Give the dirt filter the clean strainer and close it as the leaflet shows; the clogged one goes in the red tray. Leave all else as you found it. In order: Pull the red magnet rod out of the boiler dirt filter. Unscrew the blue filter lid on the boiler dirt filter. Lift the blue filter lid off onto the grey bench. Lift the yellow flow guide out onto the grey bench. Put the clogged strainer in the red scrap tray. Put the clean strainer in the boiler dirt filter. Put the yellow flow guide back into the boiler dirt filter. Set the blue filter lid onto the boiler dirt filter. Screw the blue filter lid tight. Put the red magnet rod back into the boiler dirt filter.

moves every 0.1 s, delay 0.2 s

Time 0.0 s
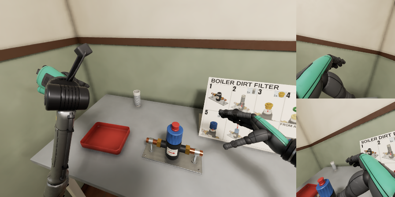C532 R560580325415539536524466591096t515488623i521606624m504606625r487607622l472604602e595603207 L432547350488548587591541490096t515512623i521394624m504394625r487393622l472396602e436609273 E515528

hold
B499502496
B496507484
B491514469
B487520454
B485526443
B483530434
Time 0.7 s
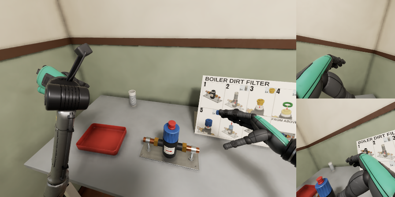C532 R559580324415539536524467591096t515488623i521606624m504606625r487607622l472604602e594603207 L431547350488548587591541490096t515512623i521394624m504394625r487393622l472396602e435609272 E515528

B482532429
B482532428
B483531432
B485528439
B487523449
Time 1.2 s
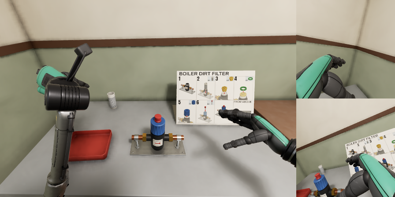C532 R560580325415539536524466591096t515488623i521606624m504606625r487607622l472604602e595603208 L432547350488548587591541490096t515512623i521394624m504394625r487393622l472396602e436609273 E515528

B490516463
B494509479
hold
hold
hold
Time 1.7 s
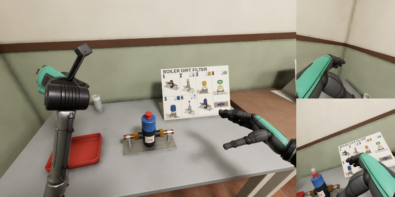C532 R560580325415539537524466591096t515488623i521606624m504606625r487607622l472604602e596603208 L432547350488548587591541490096t515512623i521394624m504394625r487393622l472396602e436609273 E515528

hold
hold
E506505
E523520
E543537
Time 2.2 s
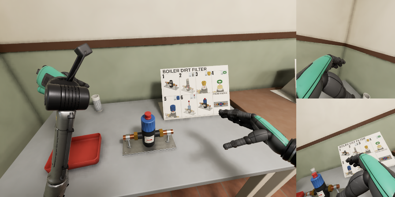C532 R560580324415539537524466591096t515488623i521606624m504606625r487607622l472604602e595603207 L432547351489548587591541490096t515512623i521394624m504394625r487393622l472396602e436609273 E516528

E550543
E538533
hold
hold
hold
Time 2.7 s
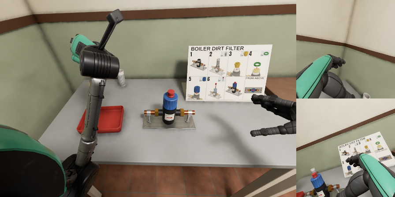C542 R577576312424539552541466585096t515488623i521606624m504606625r487607622l472604602e589600190 L457543362506548588587541472096t515512623i521394624m504394625r487393622l472396602e446606285 E527537

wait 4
Ri499500500m500493500r500499500
Ri497500500m500467494r500480501l501492504
Ri495500500m501444473r501448487l503463506
Ri495500500m502448457r502437457l507439486
Rm501471460r502457447l506445457
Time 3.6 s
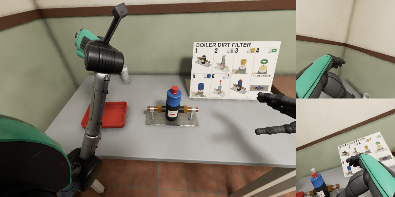C542 R578576311425539553542466584086t515488623i518605624m505572618r488583622l473592608e589600189 L458543363506548588587541472096t515512623i521394624m504394625r487393622l472396602e446605285 E527538

Rm501492478r502485460l505473453
Rm501497492r501498486
Rm500500494r500500498l500501493
Rr500500498l500500498
Rm500501497r500501497l500500498
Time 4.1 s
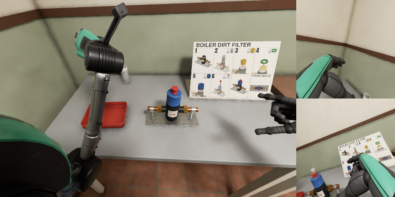C542 R578576311425539553542466584071t515488623i515605624m506543578r490539569l479539562e589600189 L458543363506548588587541472096t515512623i521394624m504394625r487393622l472396602e446605286 E527538

Rl500500498 Lr500501500
Li501500500m501500500r500518501l500505503
Li502500500r501547490l503533506
Lm502500500r502563461l507560489
Li502500500r502545449l507558460
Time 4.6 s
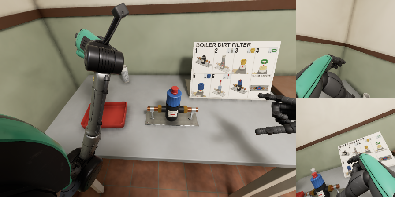C542 R578576311425539553542466584072t515488623i515605624m506544574r490540567l479539560e589600189 L458543363506548588587541472096t515512623i522395624m505394625r488414622l472405607e446605286 E527538

Lr501519457l502531454
Ll501506469
Lr501500493l501499491
Ll501500498
Ll501500498
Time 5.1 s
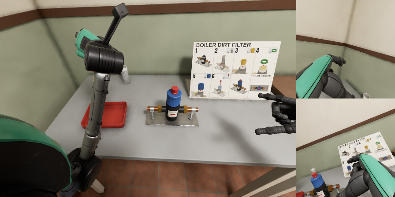C542 R578576311425539553542466584072t515488623i515605624m506544574r490540567l479539560e589600189 L458543363506548588587541472096t515512623i524395624m506394625r489460568l478461562e446605286 E527538

Lr500500499
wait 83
R493499505498501499500t500503501i500492502 L503501501498502502500t500497501i500506501m500503500
R485498512495502497500t500508502i500486502 L506503502497505505500t500492501i500511501m500508500
R476497519492502496500t500511501i500484501 L509504503495508508500t500488501i500507501m500512500
R469496525490503495500t500511501i500488500 L512505504493510510500t500494500i500505500m500511500
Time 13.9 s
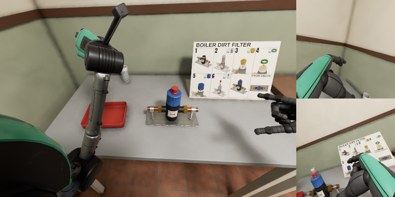C542 R576576313425541553542468585068t515489623i515601625m506544574r490540567l479539560e591599191 L459543363507549587585542469096t515511623i524398625m506395625r490460566l479461560e446605286 E527538

R464495529488504494500t500510500i500490500e501502546 L514506505492512511500t500496500i500504500m500505500
R462494531487504493500t500510500i500489500e495502555 L515507505491513511500t500495501i500503500m500502500l500500499
R461494531487504493500t500510500i500495500 L514507504491513511500t500481501i499508501m500507500r500500498l500500498
R461495531487505493500t500510500i500496500 L514507504492512512500t500496500i500501500m500502500r499500500l500500499
R461495531487505493500t500501500 L514507504492512512500t500489500i500506500m500506500r500500498l500499498
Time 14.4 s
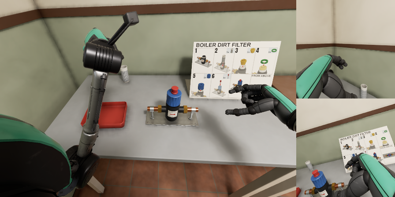C542 R559574327433558546544481588041t515506625i515580626m506544574r490540567l479539560e591599215 L466547365513563577568551447077t515499625i524407626m506407625r490460566l479461560e443604288 E527538

R462494532488504493500t500508499i501486498m500500499r500500498l500501499 L514507504492513512500t500509499i500497499m500497500r500500501l500500501
R464495530488503493500t500499500i500498500m500499500r500500499l501500500 L513507502492513512500l500500501
R467496527489503494500t500503500e487475548 L511508501493512512500
R474496520492503495500t500502500m500500501e496473535 L510507501493512512500
R483497513495502497500e502477522 L511507500493513512500
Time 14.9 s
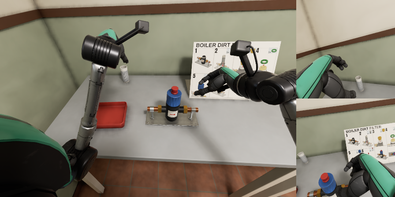C542 R539573343443575535549496587029t515514625i516573625m506543574r490540565l479539559e583589245 L474552366513576563541554427073t515497625i523409625m506409625r490460566l479461559e441601292 E527538

R493498506497501499500i500501500e503487511 L511507500493513512500
R498500501e501496503 L511508500493512513500
L510508500493512513500
L509508500494513512500
L508509499494513512500
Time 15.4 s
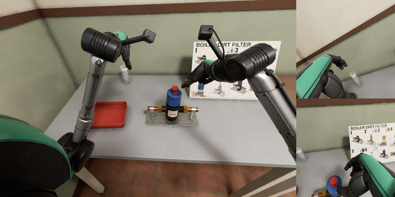C542 R533572347447579530551501586029t515516624i515577626m506543575r490540566l479539560e583583251 L479557366507586551511550414075t515499624i523408625m506408625r490460566l479461560e438597297 E527538

L507508499493513512500
L506508498493513512500
L505508498494513512500
L505509498494513512500
L505509498493513512500
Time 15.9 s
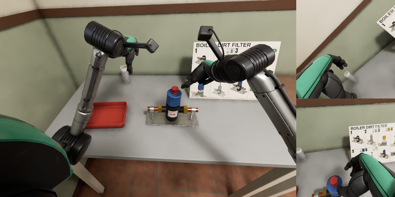C542 R533572347447579531551501586029t515516624i515577626m506543575r490540566l479539560e583583251 L483562365497592539479538410075t515499624i523408625m506408625r490460566l479461560e435594300 E527538

L505508498493513512500
L504508498494513512500
L502508498494513511500
L501507497493514510500
L500507497493514510500
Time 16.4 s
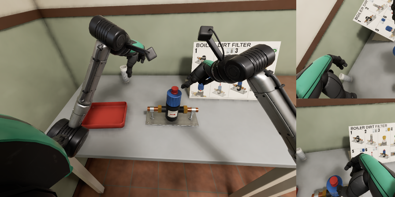C542 R533572347447579531551501586029t515516624i515577626m506543575r490540566l479539560e583583251 L485567364484594531451519415075t515499624i523408625m506408625r490460566l479461560e434590304 E527538

L500507497493514510500
L500508497493514510500e491489507
L500507497494514510500e483483509
L499507497493514510500e478479509
L498506496493515509500e478477508
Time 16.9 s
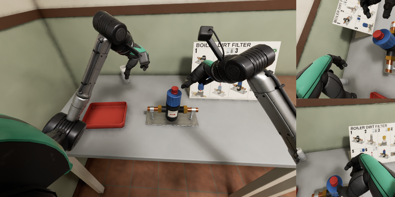C542 R533572347447579531551501586029t515516624i515577626m506543575r490540566l479539560e583583251 L485571362473593524429498430075t515499624i523408625m506408625r490460566l479461560e429584308 E527538

L497505496492515508500e480476507
L496505496492515507500e480476505
L495505497492515507500e482475505
L495505496492515507500e484477504
L495504496492515506500e487478504
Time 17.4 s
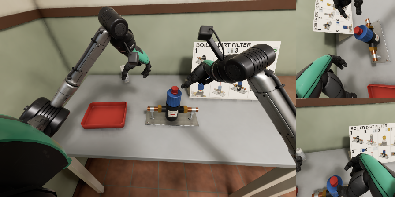C542 R533572347447579531551501586029t515516624i515577626m506543575r490540566l479539560e583583251 L483574360463591521415476454075t515499624i523408625m506408625r490460566l479461560e419572311 E527538

L495503496492516505500e489479503
L495503496491516504500e494487502
L494502496491516503500e495489501
L493502496491516502500e495489501
L493501496491516502500e495488501
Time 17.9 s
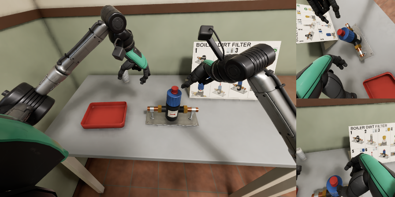C542 R533572347447579531551501586029t515516624i515577626m506543575r490540566l479539560e583583251 L480577358459589519409462485075t515499624i523408625m506408625r490460566l479461560e414562313 E527538

L493501496491516501500e496489501
L493500496491516500500e497492501
L493499496491516498500e496493500
L493498496492515497500e496492500
L495498498495509498500e496493499
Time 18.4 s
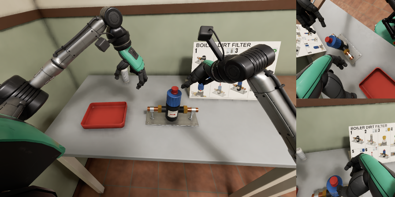C542 R533572347447579530551501586029t515516624i515577626m506543575r490540566l479539560e583583251 L477577355463591516410460519075t515499624i523408625m506408625r490460566l479461560e412557313 E527538

L498499499498503499500e499498500
hold
hold
hold
hold
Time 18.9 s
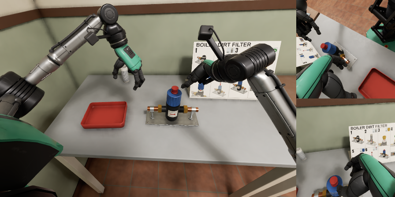C542 R533572347447579531551501586029t515516624i515577626m506543575r490540566l479539560e583583251 L475577355467593514412464532075t515499624i523408625m506408625r490460566l479461560e411555313 E527538

L497498498496506498500
L493497496493513496500e499497500
L492496496492516494500e496493499
L492495497492515492500e495493498
L492494497492514490500e497499498
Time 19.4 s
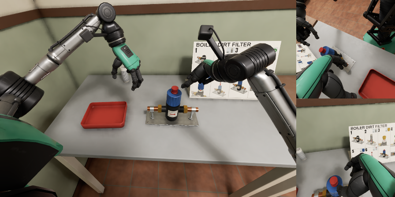C542 R533572347447579531551501586029t515516624i515577626m506543575r490540566l479539560e583583251 L473576353474596511417472547075t515499624i523408625m506408625r490460566l479461560e410554313 E527538

L492493496493513489500e497500498
L492493496494513489500e495497497
L493493497495512489500e494494497
L495494498496509491500
L497497499497506494500
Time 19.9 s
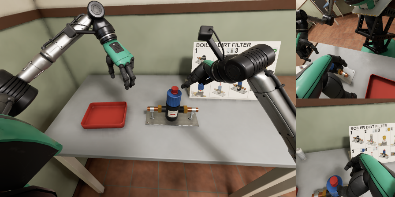C542 R533572347447579531551501586029t515516624i515577626m506543575r490540566l479539560e583583251 L470573351495600503428494569075t515499624i523408625m506408625r490460566l479461560e408552311 E527538

L498498499
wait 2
L500500500
R499501500t500503500i500497500
R495507502t500508499i500492499m500500499l500500499e503498500
R489515505t500502500i500498500l499500500e505496500
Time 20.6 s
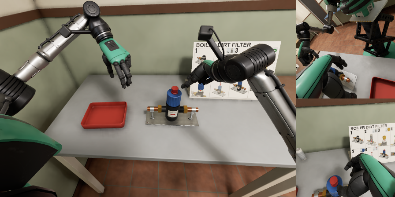C542 R533572347447579531551501586029t515516624i515577626m506543575r490540566l479539560e583583251 L470572351500600500432500573075t515499624i523408625m506408625r490460566l479461560e407552311 E527538

R486520507t500509499i501491499m500500499l500500499e503496501
R485521507t500498500i500502500m500500501l500500501e503495502
R487519507m500500501e500498502
R490515505e496501502
R494509503
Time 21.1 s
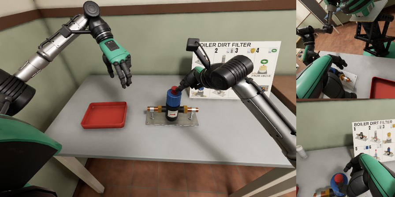C542 R526581350447579530551501586019t515523624i516571625m506543574r490540566l479539559e584581252 L470572351500600500431500573075t515499624i523408625m506408625r490460566l479461560e407552311 E527538

R498503501501500499500
hold
R500499499500500500500
Rt500502500i500498500
Rt500505500i500496500
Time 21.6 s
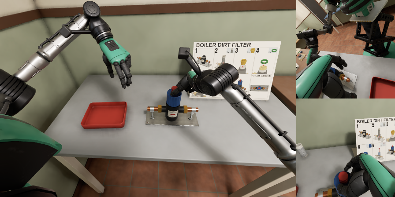C542 R524584352448579531551500586024t515520624i515574625m506543575r490540566l479539560e583582252 L470572351500600500431500573075t515499624i523408625m506408625r490460566l479461560e407552311 E527538

hold
Ri500496500
Rt500503500i500496500
R500500500
Rt499503500i499496500
Rt499503500i499496500
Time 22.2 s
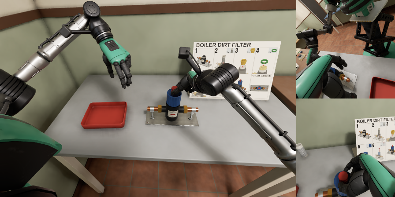C542 R524584352448579531551500586016t515525624i516568625m506543575r490540566l479539560e583582252 L470572351500600500431500573075t515499624i523408625m506408625r490460566l479461560e407552311 E527538

Rt500503500i500496500
Rt500498500i500495500
Rt500501500i500499500
Rt502517495i503484494m500500498r500500499l500500498
Rt504534487i506469485m500500497r500500497l501500497
Rt505543479i508460477m500500497
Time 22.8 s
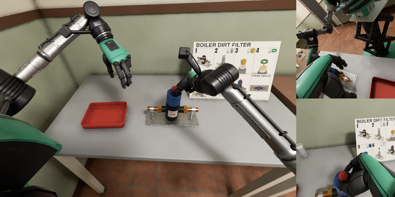C542 R524584352448579531551500586011t515527624i515563625m506543574r490540566l479539560e583582252 L470572351500600500431500573075t515499624i523408625m506408625r490460566l479461560e407552311 E527538

Rm500500497r500500497l501501497
R500494500i508461477m500500497r500500497
R500490500m500500497l501500498
R500487500t506541479m500500497r500500497l500500498
R501487499
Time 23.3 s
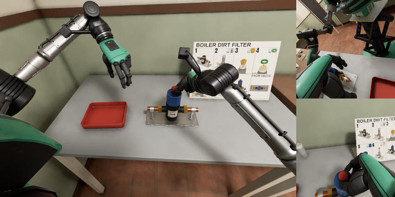C542 R524584352448580530551501586009t514529624i515563625m506544570r490540561l479540556e583581252 L470572351500600500431500573075t515499624i523408625m506408625r490460566l479461560e407552311 E527538

R500489499m500500497r500501497l500500498
R500490500
R500493500m500500497l500501498
Rm500500497r499501498
hold
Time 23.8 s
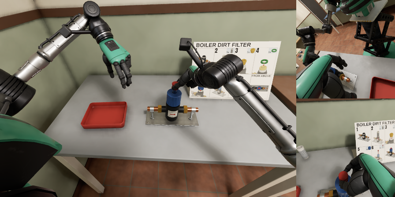C542 R524578352448579531551500586008t515530624i515563625m507544566r491541558l479539553e583579254 L470572351500600500431500573075t515499624i523408625m506408625r490460566l479461560e407552311 E527538

hold
Rm500501499r500502499l500501499
R500498500t506538481i508463480
R500490500t505531487i506469486l500501499
R500480500t504525491i505475490 L502500500499501500500
R500469499t503521493i504479492 L510501500499503500500
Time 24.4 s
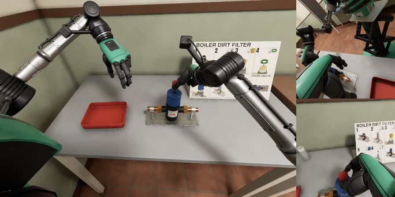C542 R524577352448579531551500586009t515530624i515563625m507545563r490543556l478541551e583579255 L470572351500600500431500573075t515499624i523408625m506408625r490460566l479461560e407552311 E527538

R501462499t502518494i503481493e505475513 L521503500500507500500e516500511
R503458500500499500500t502517495i503483494e511467513 L535505501500511500500e525495516
R509461500500497500500t502515496i503485495e509473509 L546506501500515500500e534491520
R526477499500492500500t501514496i502486496e511492497 L552507501500517500500e543491521
R543495499500486500500i502487496 L554507502500517500500e547489519
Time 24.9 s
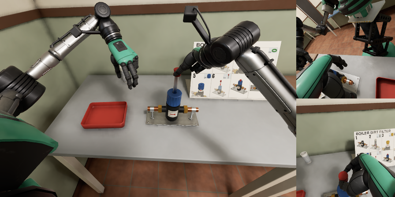C542 R525559352448580530550500587010t515529624i515563625m507545562r490543556l478542551e586567260 L481574351500600499441501581075t515499624i523408625m506408625r490460566l479461560e418551318 E527538

R552509499500483500500t501514496 L555508502501517500500e550487516
R552515498500483501500t502513497i502487496 L554507501501517500500e553484513
R548520498500484501500t502512497i502488496 L552507501501517499500e556485508
R546523499500484500500 L547506501501516499500e557489503
R546523499500484500500 L536505501501512499500
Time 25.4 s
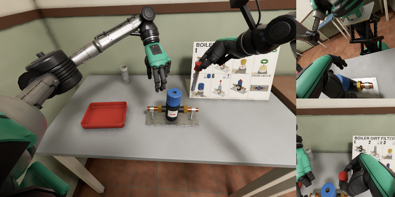C542 R547560351441579516526500597011t515528624i515563625m507545562r490543556l478542551e595569251 L509578352499600499470501595075t515499624i523408625m506408625r490460566l479461560e446544326 E527538

R546525498500484500500 L524504500500508500500
R545524499500485500500 L512502500500504500500
R545523499500485499500
R543522499500485499500
R539521499500486500500
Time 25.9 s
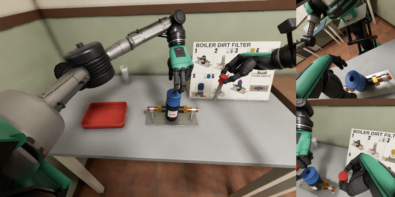C542 R572574350439579498497500600011t515528624i516563625m507545562r490543556l478542551e598568249 L523580353499600499486501599075t515499624i523408625m506408625r490460566l479461560e462542325 E527538

R530516499500490500500
R521510499501493499500
R511505499
R503501499500499499500
hold
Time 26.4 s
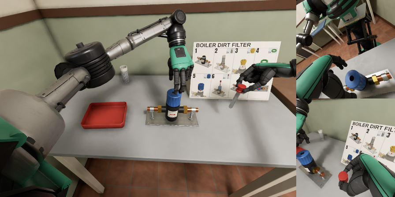C542 R588583349440579487478500598011t515528624i516563625m507545562r490543556l478542551e596561255 L523580353499600499486501599075t515499624i523408625m506408625r490460566l479461560e462542325 E527538

hold
L501502499500503500500t500499500i500501500
L501506497500507500500t500494500i500503500m500502500l500500499e503498499
L501510495501510500500t500498500i500501500l501500500e503497500
R500499500 L500513496501511499500m500501500e503499500
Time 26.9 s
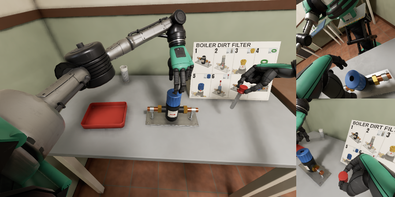C542 R588583349441580486478500597011t515528624i516563625m507545562r490543556l478542551e596561255 L523581352500600499489501599075t515498624i523409625m506408625r490460566l479461560e463542325 E527538

L501514496500511499500e505500499
L500515498500509500500e506499499
L500514499501507500500
L500512499500506500500
L500508499500504500500
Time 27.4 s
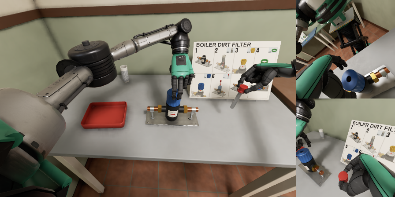C542 R588583349441580486478500597011t515528624i516563625m507545562r490543556l478542551e596560255 L523588351500600500507500600072t515496624i523409625m506410625r490460566l479461560e465542325 E527538

hold
hold
hold
Lt500495500i500506500m500505500
hold
Lt500495500m500505500
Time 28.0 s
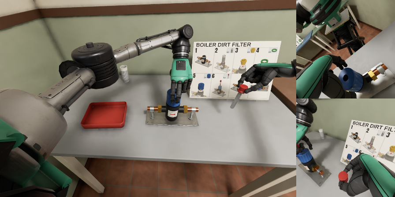C542 R588583349441580487478500597011t515528624i516563625m507545562r490543556l478542551e596560255 L524591350500600500512500599070t515496624i523410625m506410625r490460566l479461560e466543325 E527538

Lt500495500i500505500m500505500
Lt500496500i500505500m500505500
Lt500496500i500505500m500505500
Rt502513497i501489497 Lt500501500i500501500m500505500
Lt500493500i500503500m500503499
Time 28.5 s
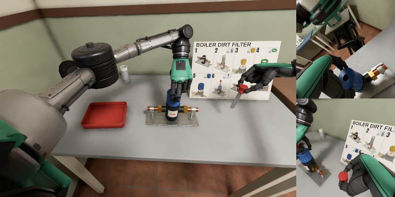C542 R588583349441580487478500597011t515528624i516563625m507545562r490543556l478542551e596560255 L524591350500600500512500599056t515490624i523418625m506418625r490460566l479461560e466543325 E527538

Lt501474496i499512499m500511497r500500498l500499498
Lt503457489i499521497m500519495r500500497l500500497
L500499500500494500500t504453485i498523495m500522493
L500499500500483500500t505453484i498525494m500524492r500500497l501500497
L499499500500468500500i497526494r500500497
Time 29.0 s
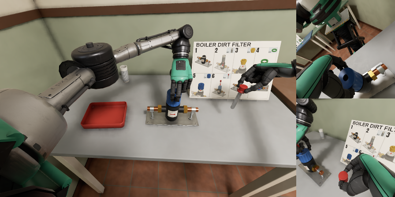C542 R588583349441580486478500597010t516529624i515564625m507545562r490543556l478542551e596560255 L524591350500600500509500600052t514487624i524420625m506420625r490460563l479461557e465543325 E527538

L500499500500455500500t510454484m498525493l501499498e454504504
L501499501500447499500t513453484i496524495r500500497l500500498
L501499501500444499500
L499499501499443499500r500499497l500500498e442499493
L498499501499443499500
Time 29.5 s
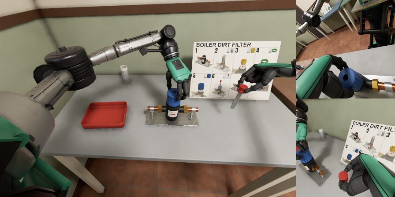C542 R588583349441580487478500597010t516529624i515564625m507545562r490543556l478542551e596560255 L524591351499600501436499576051t516487625i523420625m505421625r490460559l479461554e442545326 E527538

L498499500500445499500
L499499500500449499500t503454484i498527494r499499498l500499499
L499499500500451499500
L499499500500453500500e483487493
L499500499500454500500
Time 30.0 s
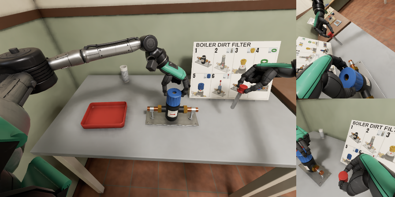C542 R588583349441580486478500597010t516529624i515564625m507545562r490543556l478542551e596560255 L524591351500600500401500490051t518486625i523420625m505421625r490459557l479460552e421542320 E527538

L500500499500453500500t502454484r500498499l500499499
L500500499500451500500
L500500500500448500500
L500500500500446501500
L500500500500444501500t502453484
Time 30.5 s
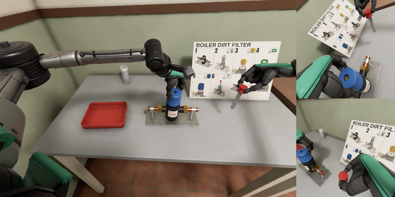C542 R588583349441580486478500597010t516529624i515564625m507545562r490543556l478542551e596560255 L524591350501600499445500417051t517486625i523420625m505421625r490457556l478458551e424539321 E527538

L500500500500444501500
L500500500500444502500e552501508
L500500500499444502500e553492505
L500500500499444501500e552477500
L500500499499445501500e550473496
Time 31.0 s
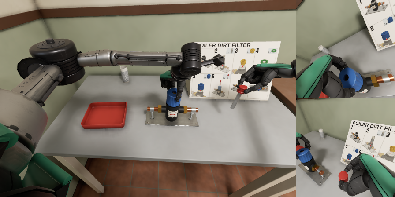C542 R588583349441580487478500597010t516529624i515564625m507545562r490543556l478542551e596560255 L524591351501600500542499409051t515487625i523420625m505421625r490457556l478458551e448538326 E527538

L500500500499445501500e545470491
L500500499499444501500e544477489
Rt501512497 L500499500499451501500e534482488
L500499500499462500500e526489491
L500499500499476499500
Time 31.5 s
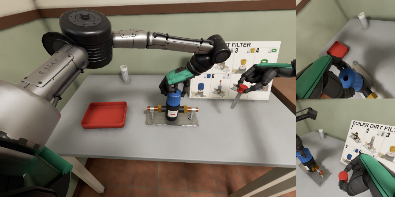C542 R588583349441580486478500597010t516529624i515564625m507545562r490543556l478542551e596560255 L523590351500600500599500484051t515487625i523420625m505421625r490457556l478458551e470525322 E527538

hold
L500499500500498500500
hold
Lt503454485i498524495m501522493
Lt501477496i499512499m501511498e501496499
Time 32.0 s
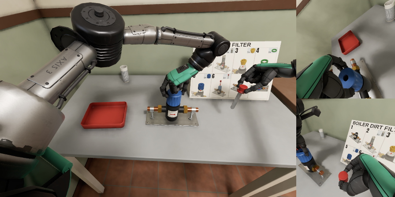C542 R588583349441580486478500597011t516529624i515564625m507545562r490543556l478542551e596560255 L524591351500600500600500506051t515487625i523420625m505421625r490457556l478458551e474525321 E527538

Lt500501500i500500501m499500500
L500499500500501499500i500499500m499499500e501494499
Lt500501500i500499500m499499500e500492498
Lt500501500i500498500m500499500
L500499499500501500500t500502500i500497500m500497500
